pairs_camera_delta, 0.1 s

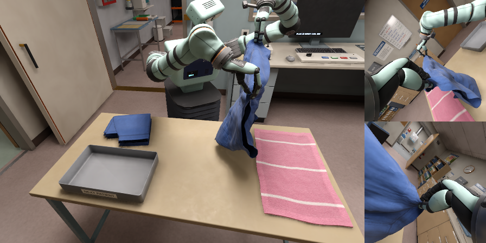R 199 -80 561, 34 85 41, 78 -1 -62, 0, tips 11 33 105, 18 43 105, 3 41 106. L 281 -306 734, -1 90 43, 29 -41 87, 0, tips 13 -31 105, 18 -42 106, 3 -43 106. Base. Camera 653, -5 -80 -60

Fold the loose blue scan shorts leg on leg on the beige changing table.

R: position x=+0 y=+0 z=+0 thumb thumb_x=+9 thumb_y=+42 thumb_z=-29 index index_x=-3 index_y=-28 index_z=-18 middle middle_x=+2 middle_y=-17 middle_z=-11 | L: position x=+0 y=+0 z=+0 grip=+1 thumb thumb_x=+7 thumb_y=-45 thumb_z=-30 index index_x=-5 index_y=+30 index_z=-19 middle middle_x=+1 middle_y=+16 middle_z=-10 | base forward=+0 left=+0 turn_left=+0.0
